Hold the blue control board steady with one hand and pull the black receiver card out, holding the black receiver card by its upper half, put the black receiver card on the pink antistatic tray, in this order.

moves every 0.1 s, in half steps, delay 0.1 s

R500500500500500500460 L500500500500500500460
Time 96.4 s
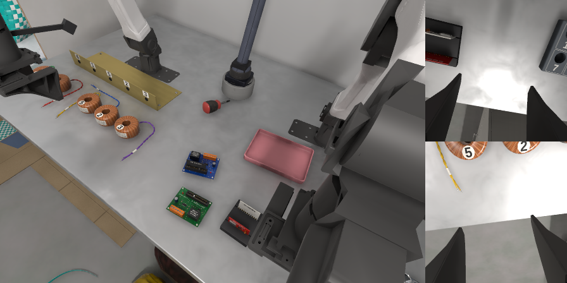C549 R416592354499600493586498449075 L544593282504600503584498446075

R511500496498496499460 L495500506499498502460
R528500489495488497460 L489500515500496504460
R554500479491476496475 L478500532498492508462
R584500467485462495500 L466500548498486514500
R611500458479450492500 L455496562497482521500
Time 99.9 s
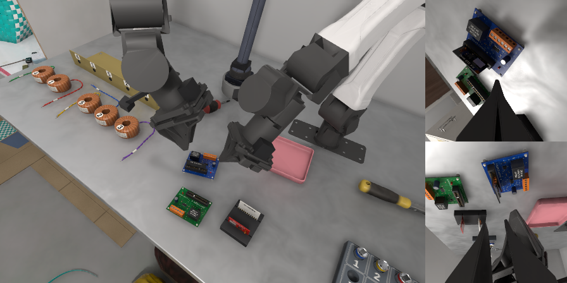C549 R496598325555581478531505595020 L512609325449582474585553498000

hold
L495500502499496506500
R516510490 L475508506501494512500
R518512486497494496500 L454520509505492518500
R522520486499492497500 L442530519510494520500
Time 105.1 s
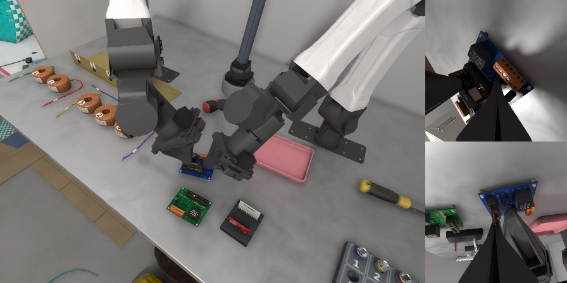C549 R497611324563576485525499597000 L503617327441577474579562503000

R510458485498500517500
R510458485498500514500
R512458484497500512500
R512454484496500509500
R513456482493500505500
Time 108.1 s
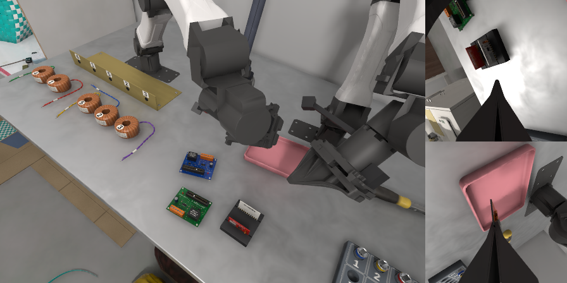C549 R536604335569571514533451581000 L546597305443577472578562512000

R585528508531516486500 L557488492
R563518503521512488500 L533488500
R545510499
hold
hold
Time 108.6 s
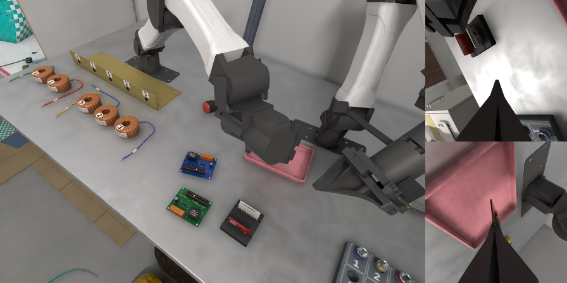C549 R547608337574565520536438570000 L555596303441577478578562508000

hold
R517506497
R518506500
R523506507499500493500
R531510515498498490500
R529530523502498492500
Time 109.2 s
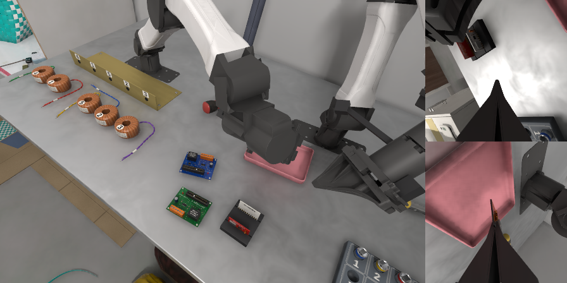C549 R548608337575564519536437569000 L554596304440577479578562506000

R521550530507498495500
R515548525508498497500
R511538514506500496500
R508526506
hold
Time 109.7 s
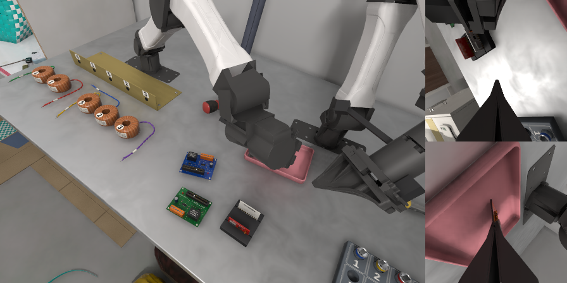C549 R550614340575562522534434567000 L554596304440577479578563506000

hold
hold
hold
R499522502501500503515
R497522501501500503528
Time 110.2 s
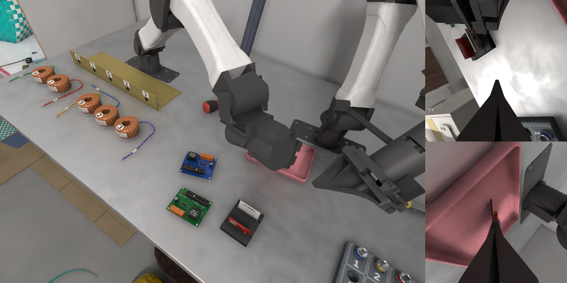C549 R551614341577560523533433566000 L554596304440577479578563506000

R495522497
R494518490
R489514481
R484502473
R479478461
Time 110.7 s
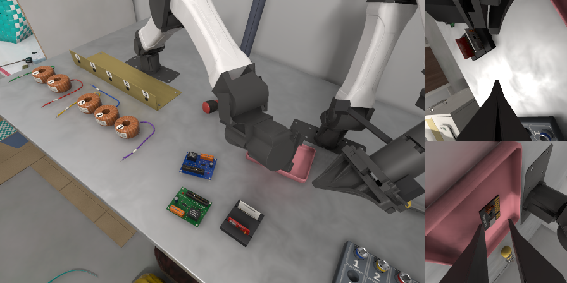C549 R551615341577560523533433566028 L554596304440577479578563506000

R473446449
R470430457501500503500
R472438475
hold
hold
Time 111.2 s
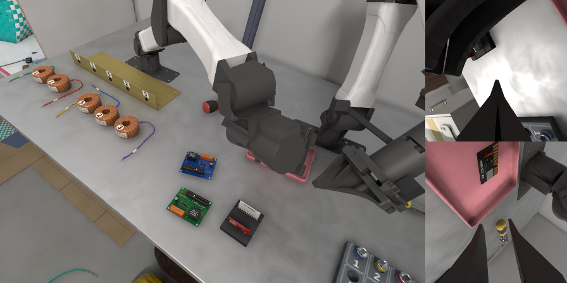C549 R551603328579559516531439573028 L554596304440577479578563506000

hold
hold
hold
hold
hold
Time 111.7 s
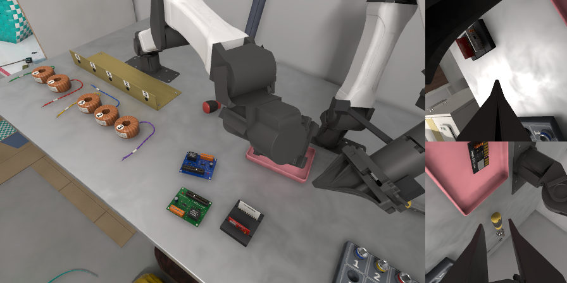C549 R549599329578560517531438572028 L554596304440577479578563506000

hold
hold
hold
hold
hold
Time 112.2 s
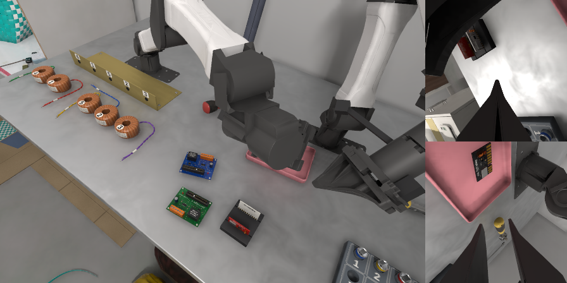C549 R549601330578560519532437571028 L554596304440577479578563506000

hold
hold
hold
hold
hold
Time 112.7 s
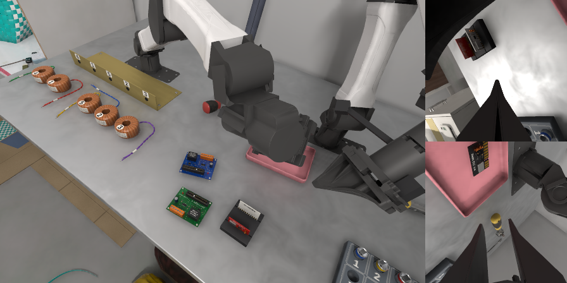C549 R549599330578560517531438572028 L554596304440577479578563506000

done
